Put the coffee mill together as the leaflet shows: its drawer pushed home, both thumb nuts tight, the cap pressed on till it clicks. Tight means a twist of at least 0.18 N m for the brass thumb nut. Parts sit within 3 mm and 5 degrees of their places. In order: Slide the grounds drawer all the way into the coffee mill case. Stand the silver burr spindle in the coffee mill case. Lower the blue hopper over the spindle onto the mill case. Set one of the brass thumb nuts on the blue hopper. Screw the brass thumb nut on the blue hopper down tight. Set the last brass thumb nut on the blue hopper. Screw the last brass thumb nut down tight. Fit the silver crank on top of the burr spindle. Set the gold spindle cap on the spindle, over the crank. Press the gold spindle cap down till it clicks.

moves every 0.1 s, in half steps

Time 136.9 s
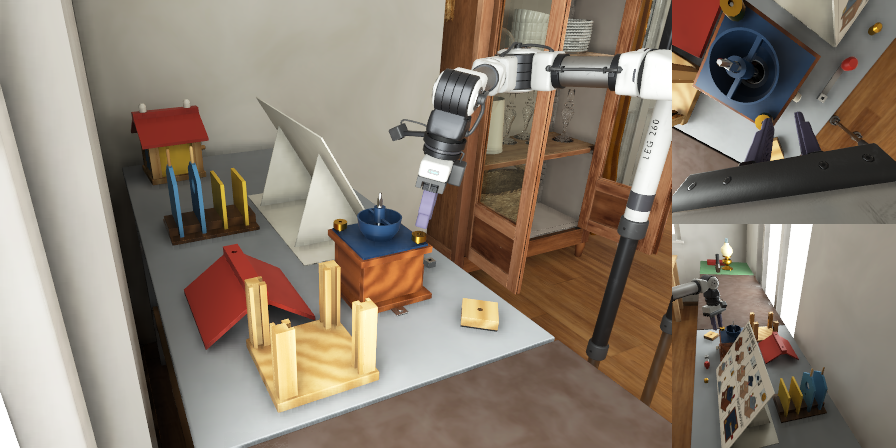C525 R537599462484598506527498596030e594544536

R505512516510430505500
R507512513510430505500
R507512513512428505500
R507512513512428503500
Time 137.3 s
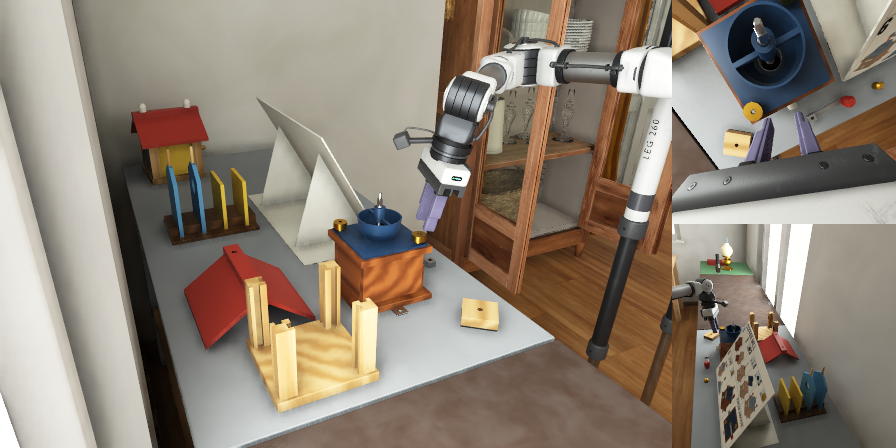C525 R539602465478597504476490597030e599541540

R505510516512430505500
R505512514512430505500e526494520
R505512514514430505500
R505512514516430505500
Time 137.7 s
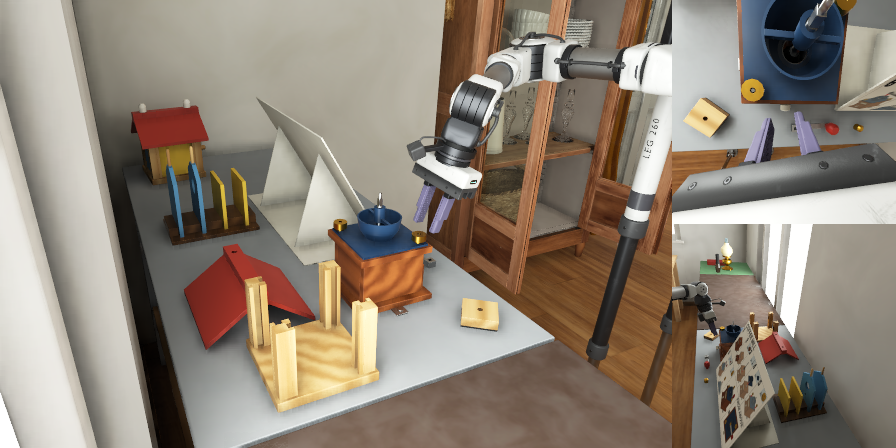C525 R540604468473596501433480572030e603539544

R507512513516430505500
R507512513516430505500
R507512513516430505500
R507510515519430506500
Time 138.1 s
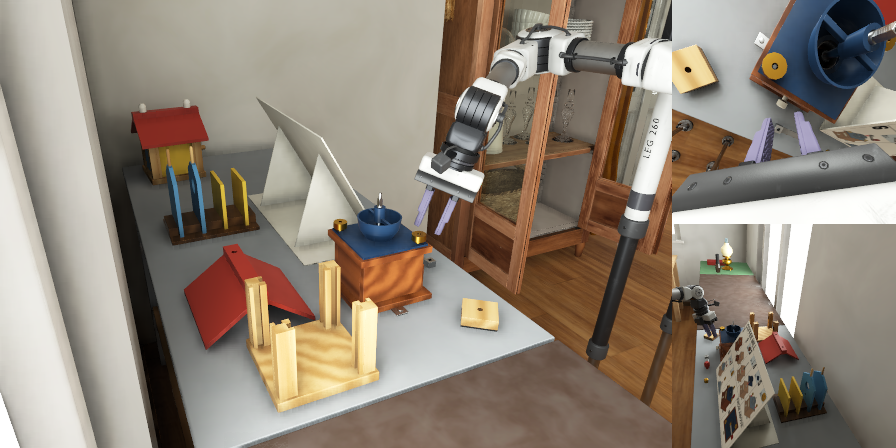C525 R541607471470595498408471528030e608535547

R507510515519430506500
R505512514519432506500
R507512513519432506500
R507512513521432508500
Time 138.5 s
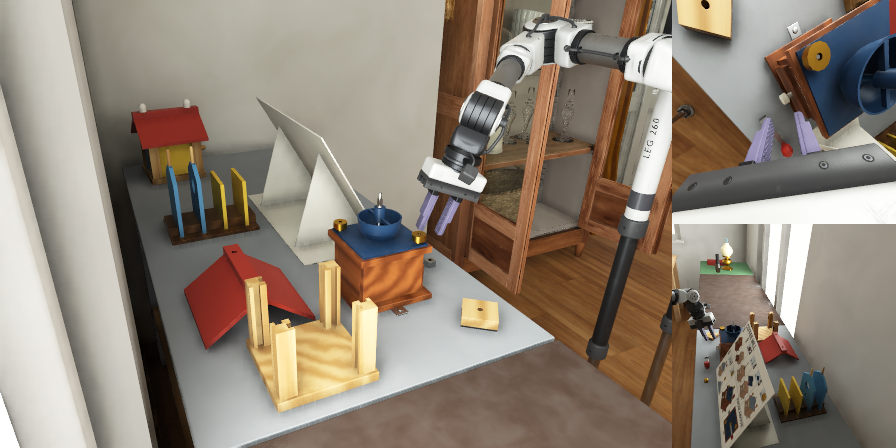C525 R543609474466594495409466478030e611530549

R507512513521432508500e517480507
R505512514521432508500e517480507
R507512513521430508500
R507510513521430510500
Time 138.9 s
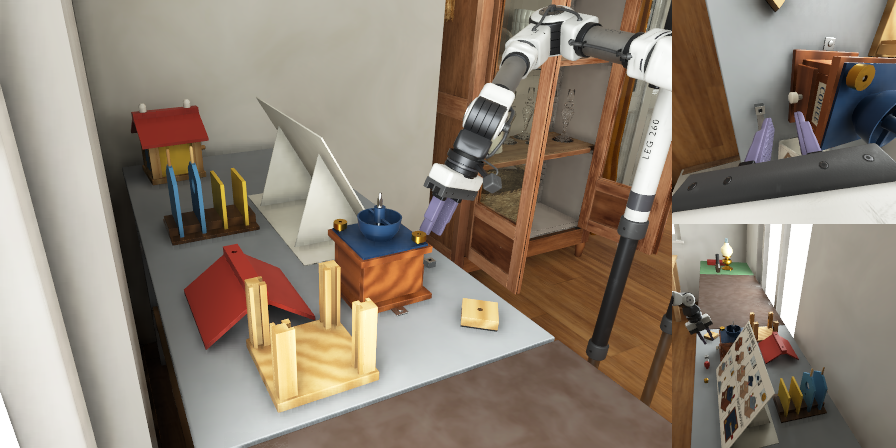C525 R544612476464593492433468433030e615525550

R507510513521432510500
R507512513523434510500
R507512513523432510500
R507512513521432510500
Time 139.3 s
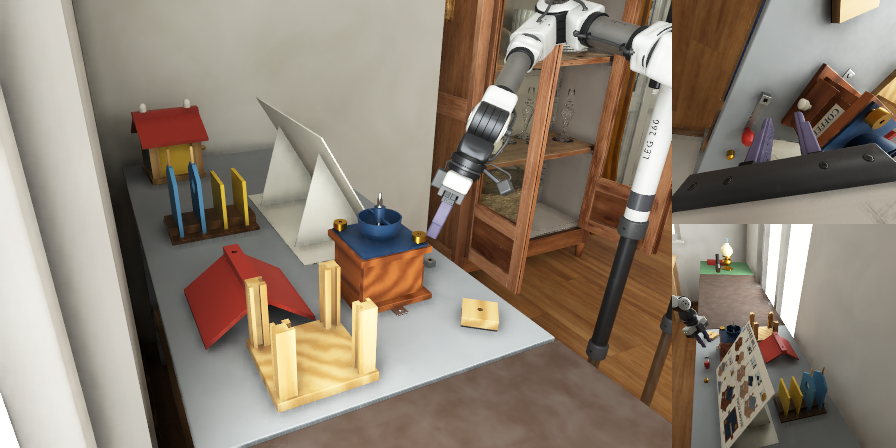C525 R545614479462592488476477406030e617518550

R507510515521432510500
R507510513521434510500e508480497
R507510511521438508500e510498503
R507510511519446508500
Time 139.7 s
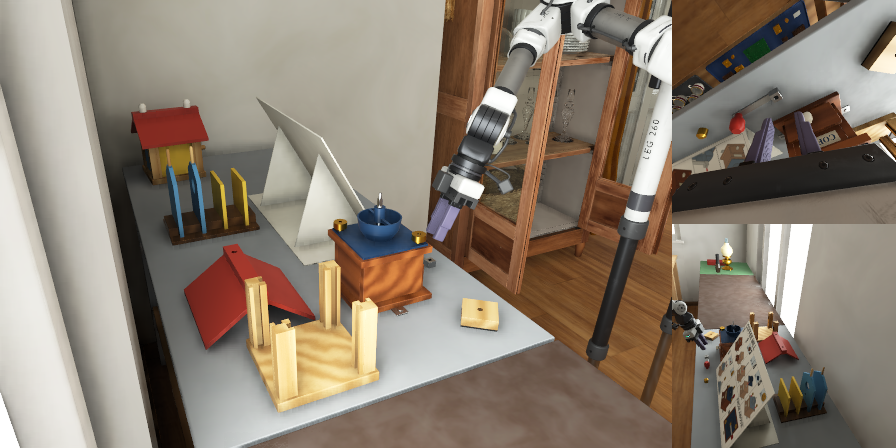C525 R547616482462591483523492403030e619514549

R505508510515458507500
R505506506510472503500e502496502
R502502502504486502500
hold
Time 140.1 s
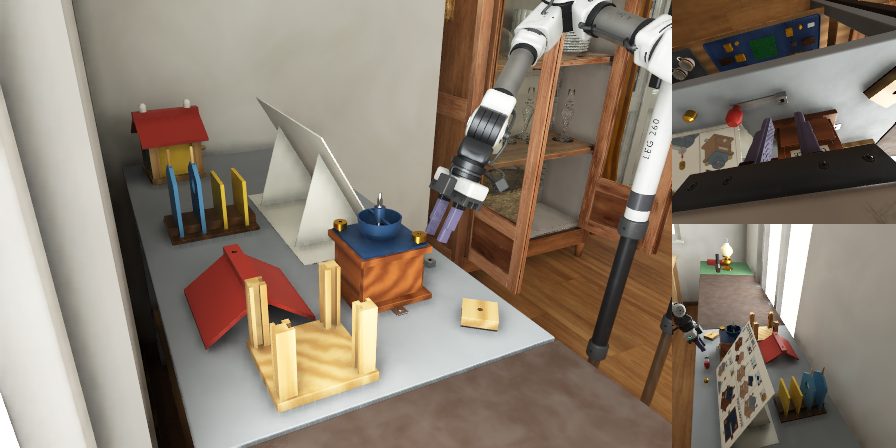C525 R548618483463591482544500410030e620513550

hold
hold
hold
hold
R496522498500500500510
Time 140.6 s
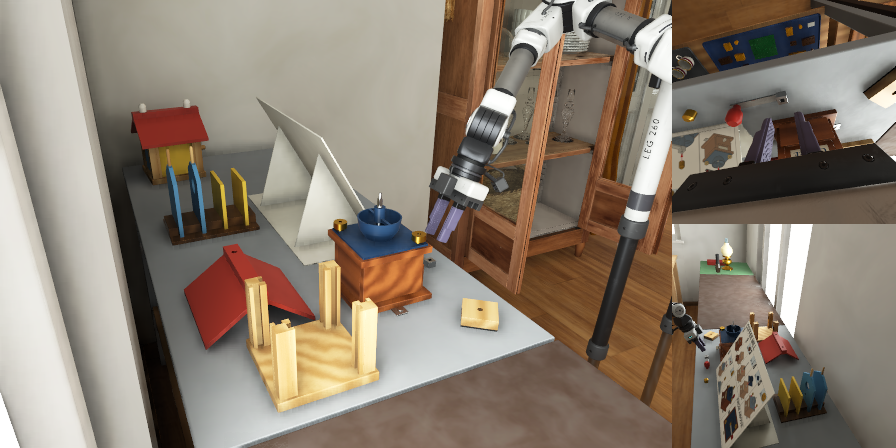C525 R548618483463591481544500410030e620513550

R493544495
R491554495
R492550497
R494540497
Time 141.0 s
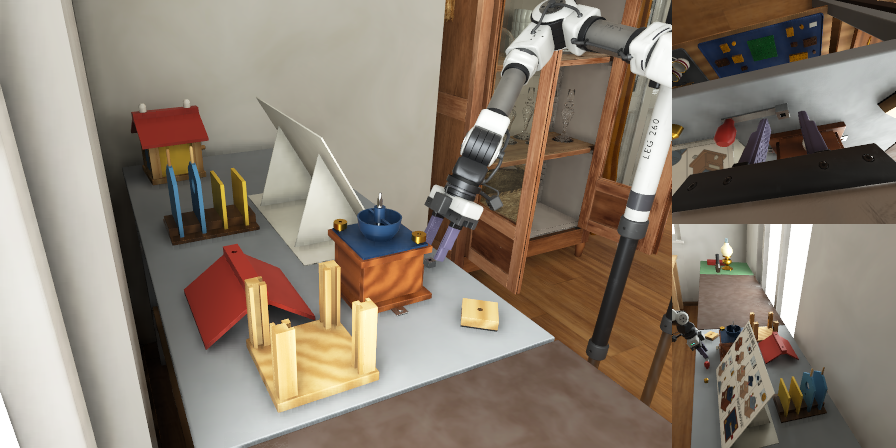C525 R546628482463591481544500410040e616522550

R494532497
R496518498500498500500
hold
hold
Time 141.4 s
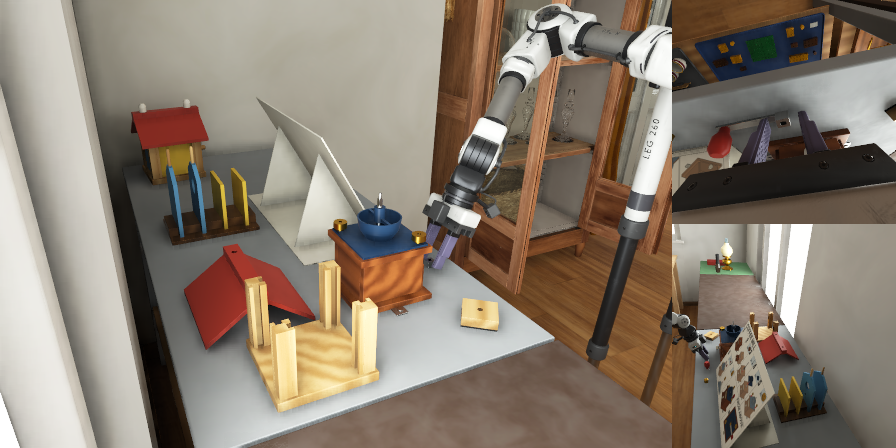C525 R545631481463591481545500411040e614526550

R500502500500500500460
hold
hold
hold
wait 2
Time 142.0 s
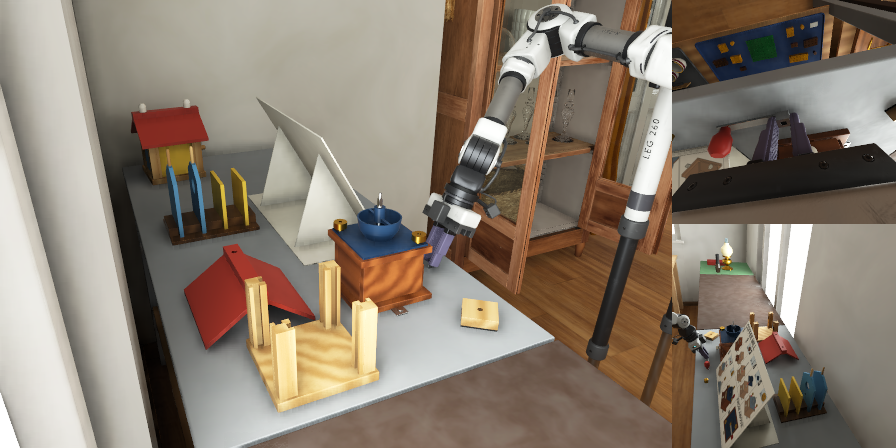C525 R545631481463591481545500411018e615526550

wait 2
R500498500
R500484500
R498468500
R498462500e508470499
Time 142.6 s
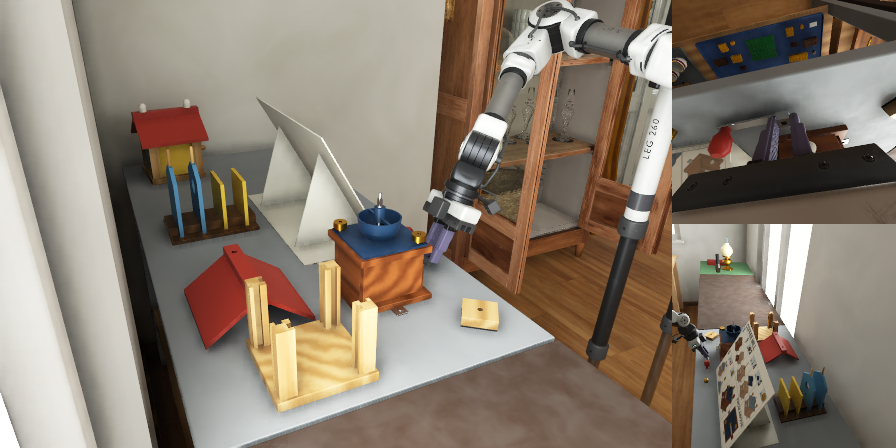C525 R545628482463591481545500411017e615523550

R500466500
R500480500
hold
hold
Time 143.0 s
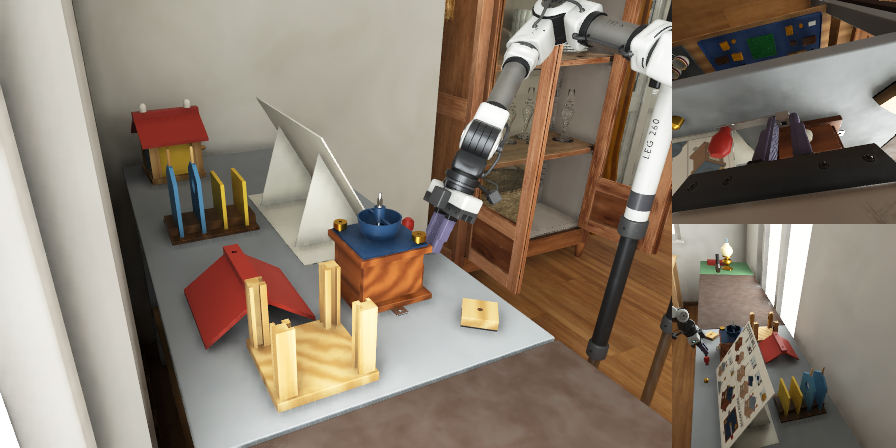C525 R545624482463591481545500411017e616519549

hold
R496478496
R491454493502502500500
R485424489e503444486
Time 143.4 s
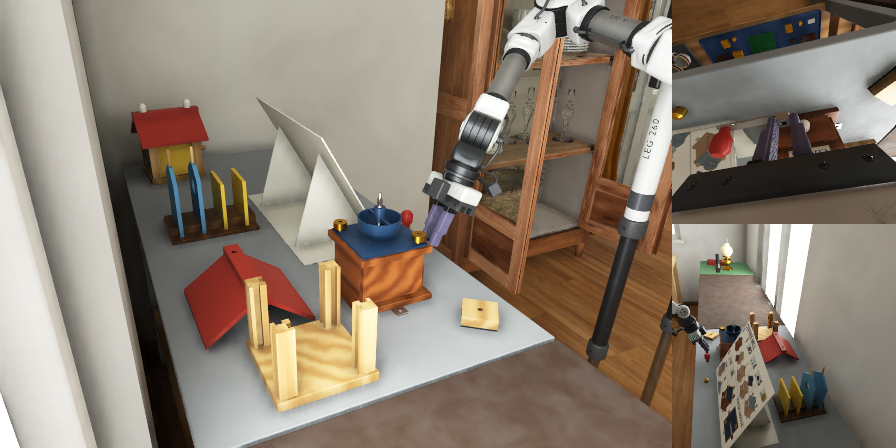C525 R544618481463591482544500410017e616515548

R481404486e518458496
R476384482e527478506
R474376480498500500500e527498512
R470374479498502500500e514496505
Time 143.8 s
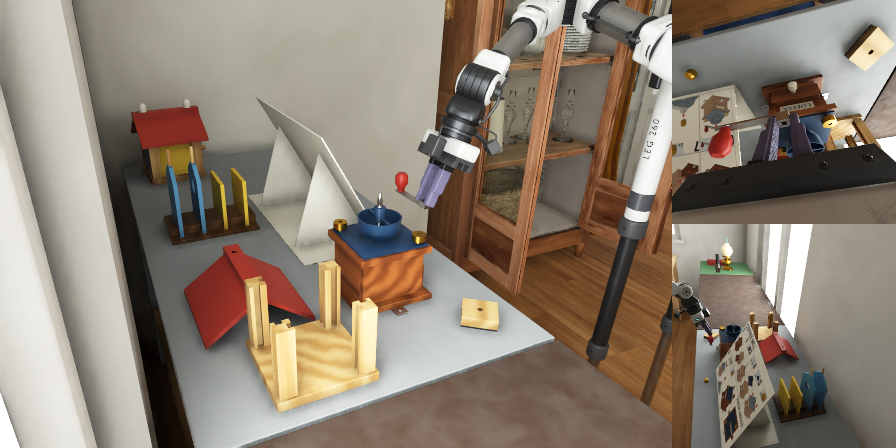C525 R539594477463591482544500410017e620510549

R464380475e496500498
R446404463e460506483
R427436450500502500500e431504466
R416474441
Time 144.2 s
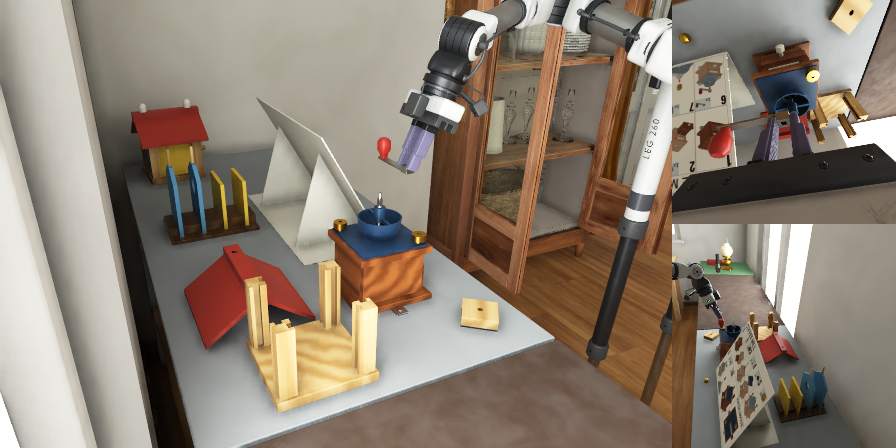C525 R527576469463591482543499410017e613510545

R421498445500502502500
R442516461
R464522477
R483516489
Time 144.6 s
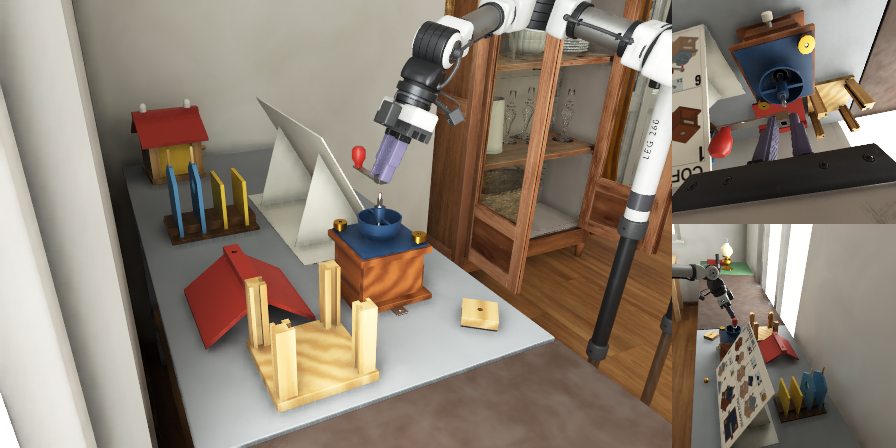C525 R517579461463591482542500409017e600512537

hold
R500500500
hold
R500502502
R502512500
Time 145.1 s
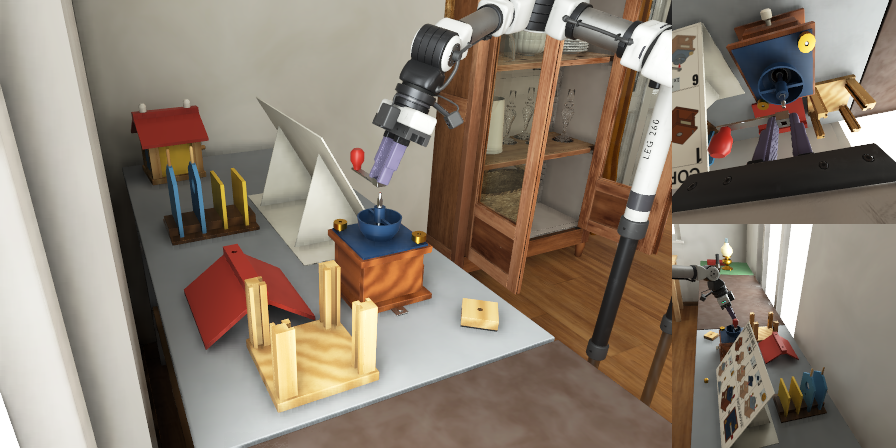C525 R516580461462591482542500409017e600513537

R506520497
R506522497500502500500
R502520500
R500518500
